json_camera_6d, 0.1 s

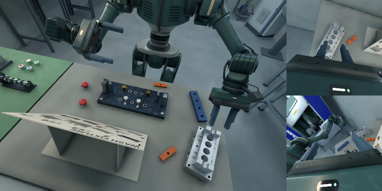R -96 -170 449, 97 25 -4, -25 94 -22, 110. L 272 100 476, -16 94 32, -97 -20 10, 42. Base. Camera 618, 6 -62 -78
{"right": {"position": [-0.096, -0.170, 0.449], "rotation": [0.015, -0.218, -0.976, -0.255, 0.943, -0.215], "gripper": 0.110}, "left": {"position": [0.272, 0.100, 0.476], "rotation": [-0.159, 0.291, -0.943, -0.974, -0.201, 0.103], "gripper": 0.042}, "base": [0.000, 0.000, 0.000]}

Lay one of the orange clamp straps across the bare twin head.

{"right": {"position": [-0.096, -0.170, 0.449], "rotation": [0.016, -0.218, -0.976, -0.255, 0.943, -0.215], "gripper": 0.110}, "left": {"position": [0.274, 0.109, 0.481], "rotation": [-0.197, 0.294, -0.935, -0.964, -0.234, 0.129], "gripper": 0.078}, "base": [0.000, 0.000, 0.000]}
